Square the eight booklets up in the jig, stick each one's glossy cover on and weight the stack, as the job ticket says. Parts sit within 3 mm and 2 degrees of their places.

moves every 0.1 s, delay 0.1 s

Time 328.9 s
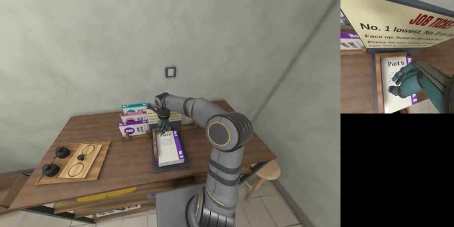C543 R480629352463581455552558563013t513527604i518552605m503552606e534556295

R444494507521474488500
R446495511522474490500
R448495514522474491500
R451495519523474493500
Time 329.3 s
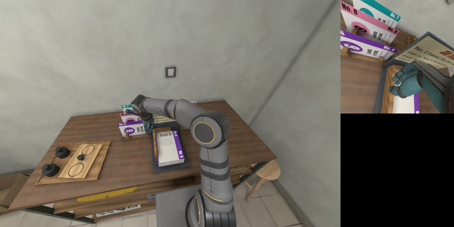C543 R468627356486594468537535586013t513527604i518552605m503552606e530558300

R454496525523474494500
R457496532523473496500
R461496537522473498500
R467497539521475500500
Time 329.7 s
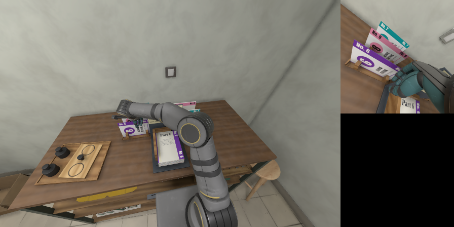C543 R453626365499600490511510599013t513527604i518552605m503552606e521562303

R473497538519478501500
R480497532515482501500
R486498524511487501500
R493499515507492501500
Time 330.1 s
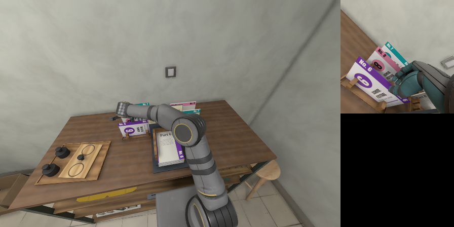C543 R444625376499600509488490599013t513527604i518552605m504552606e517566306

hold
hold
hold
R501499501
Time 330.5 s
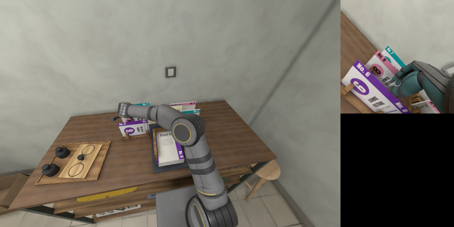C543 R442625379498599514483486598013t513527604i518552605m503552606e516567307

hold
R501500501
R501507501
R501515501e501504505
R501520500
R501522500
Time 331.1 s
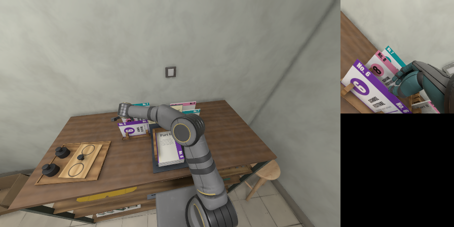C543 R442627380498599514483486597013t513527604i518552605m504552606e516568307

R501521500
R501519500
R501514500
hold
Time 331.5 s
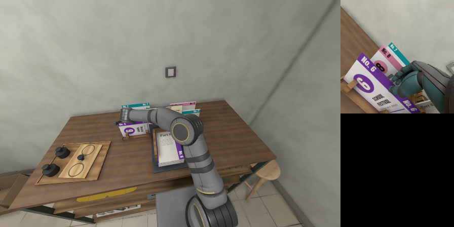C543 R438634379498599514483486597013t513527604i518552605m503552606e511569308

R501502500
hold
hold
Rt500502500i500497500m500496499
Rt500504500i500495500m500494499
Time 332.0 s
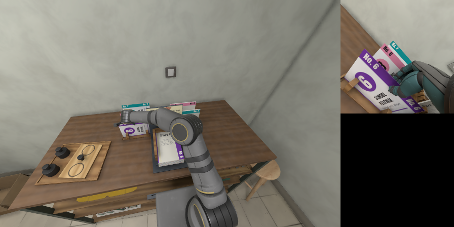C543 R438636379498599514483486597012t513527604i518552605m504552606e511570308

Rt500504500i500495500
Rt500504500i500495500m500495500
Rt500504500i500494500m500496500
Rt500504500m500496500
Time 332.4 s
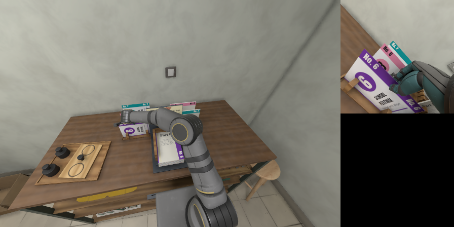C543 R438636379498599514483486597002t513531604i518546606m503545605e511570308

R501498500t500504500m500497500
R501490500t500507498i499494498m500498499
R501479500t502522489i498484492m501493496
R501465501t505534478i497476485m501488492
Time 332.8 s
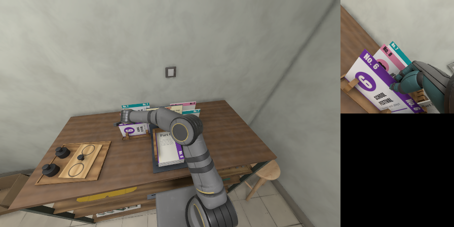C543 R438634379498599514483486598000t513533605i518543606m503543605e511570308

R501455501t506537475i497474484m501487492
R497454501499501500500
R491460501499502500500m501487492
R482470501498504500500i497473483
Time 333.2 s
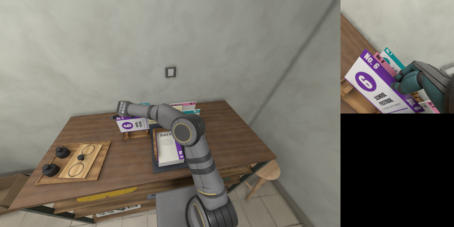C543 R437621379498599514483486598000t513535603i518542605m503543605e512567306

R475479500497506500500
R475487496495508500500
R481493491493510499500
R493495483490512499500
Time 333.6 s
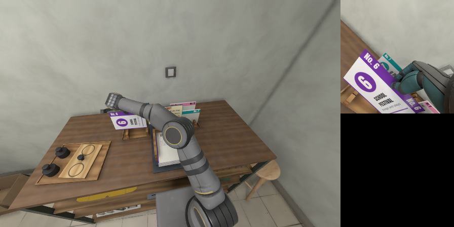C543 R430615378498600510490490599000t513535603i518542605m504543605e505572307

R506495477487515500500
R520495470483518501500
R532494467480521502500e515488500
R540494467477522503500
